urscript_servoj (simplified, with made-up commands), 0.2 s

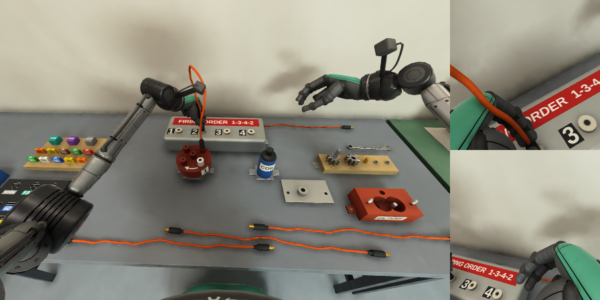R joints 41 55 -28 94 92 -56 26, 557 -209 236, -4 72 -69, 100 8 3, 23, tips 15 28 124, 24 66 125, 6 66 125, -10 40 66, -22 39 60. L joints 44 22 -32 84 36 -68 30, 613 105 116, 0 -29 -96, -100 7 -2, 6, tips 17 -36 124, 24 -55 125, 6 -57 126, -10 -42 58, -22 -41 53. Torso joints 335. Base. Camera 98 2 531, 68 2 -73, 3 -100 0
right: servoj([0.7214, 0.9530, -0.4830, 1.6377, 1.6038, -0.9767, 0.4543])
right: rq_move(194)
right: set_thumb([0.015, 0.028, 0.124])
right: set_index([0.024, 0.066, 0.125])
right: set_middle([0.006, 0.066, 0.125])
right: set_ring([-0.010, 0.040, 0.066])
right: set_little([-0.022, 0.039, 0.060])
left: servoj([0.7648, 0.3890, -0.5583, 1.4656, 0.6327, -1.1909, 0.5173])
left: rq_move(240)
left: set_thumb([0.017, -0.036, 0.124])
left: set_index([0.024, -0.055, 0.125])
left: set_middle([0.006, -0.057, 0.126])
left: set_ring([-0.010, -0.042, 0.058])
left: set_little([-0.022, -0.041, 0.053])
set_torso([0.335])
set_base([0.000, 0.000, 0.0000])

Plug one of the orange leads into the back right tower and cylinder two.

right: servoj([0.7253, 0.9470, -0.4865, 1.6286, 1.6020, -0.9782, 0.4507])
right: rq_move(193)
right: set_thumb([0.014, 0.027, 0.124])
right: set_ring([-0.010, 0.041, 0.065])
right: set_little([-0.021, 0.039, 0.060])
left: servoj([0.7652, 0.3834, -0.5622, 1.4479, 0.6284, -1.1780, 0.5122])
left: rq_move(255)
left: set_thumb([0.016, -0.043, 0.122])
left: set_index([0.023, -0.054, 0.124])
left: set_middle([0.006, -0.055, 0.125])
left: set_ring([-0.010, -0.042, 0.060])
left: set_little([-0.021, -0.041, 0.054])
set_base([0.000, 0.000, 0.0001])
